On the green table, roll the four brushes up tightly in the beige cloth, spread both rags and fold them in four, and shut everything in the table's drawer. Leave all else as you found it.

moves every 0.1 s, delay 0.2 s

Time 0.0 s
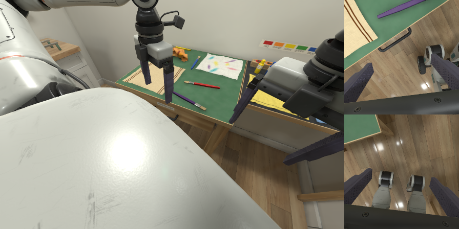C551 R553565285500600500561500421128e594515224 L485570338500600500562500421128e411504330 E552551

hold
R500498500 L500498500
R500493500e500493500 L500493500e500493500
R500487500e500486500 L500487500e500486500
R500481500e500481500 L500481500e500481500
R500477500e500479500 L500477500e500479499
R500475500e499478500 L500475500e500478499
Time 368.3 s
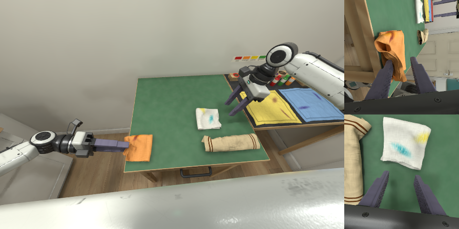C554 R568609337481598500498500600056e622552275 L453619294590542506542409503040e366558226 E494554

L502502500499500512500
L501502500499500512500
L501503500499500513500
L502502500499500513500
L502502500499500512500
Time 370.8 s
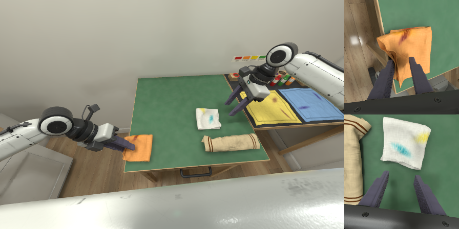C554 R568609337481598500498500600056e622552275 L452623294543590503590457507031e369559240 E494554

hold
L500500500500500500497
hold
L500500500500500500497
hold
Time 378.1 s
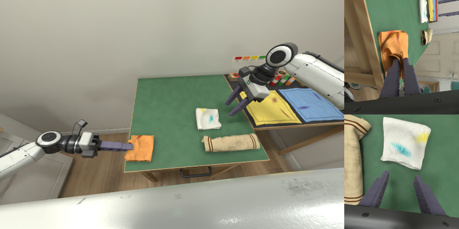C554 R568609337481598500498500600056e622552275 L456621294591541506541409503009e368564226 E494554

hold
L500500500
hold
hold
hold
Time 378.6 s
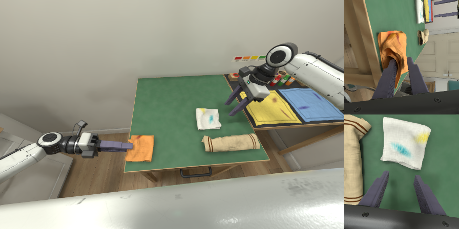C554 R568609337481598500498500600056e622552275 L456621294593537506537407503024e369565225 E494554

hold
L497500500
L494500499
L492500499
L491500500
L490500500
L488500499
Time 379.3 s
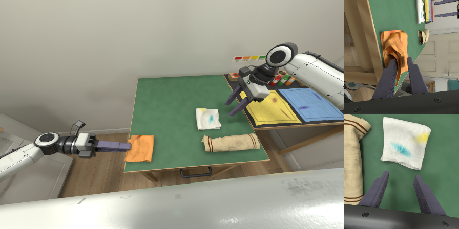C554 R568609337481598500498500600056e622552275 L453621294593537507537407503024e368564225 E494554

L486500499
L485499499e496491499
L484497498
L483496499500500501500
L484494499500500505500
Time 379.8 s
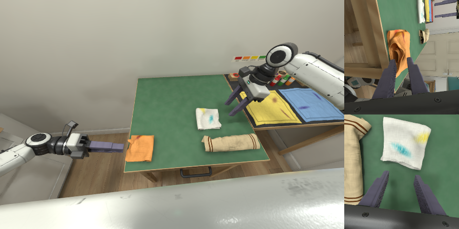C554 R568609337481598500498500600056e622552275 L445620293593537507537407503024e367560224 E494554

L485491499499500510500
L486488499499500513500
L488487499499500512500
L493491499500500507500
hold
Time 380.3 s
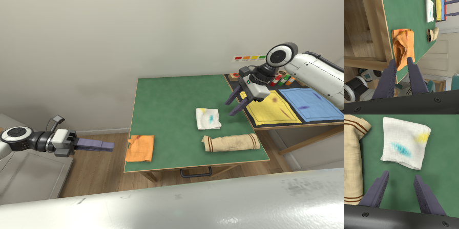C554 R568609337481598500498500600056e622552275 L437614292585553506553415504024e363548222 E494554

hold
hold
hold
B494500500
B482500500
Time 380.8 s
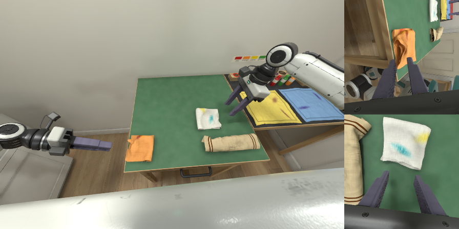C554 R568609337481598500498500600056e622552275 L436614292584554506554416504024e363546222 E494554

R500499499500500501500 B470500500
B459500500
B450500500
B443500500
B439500500
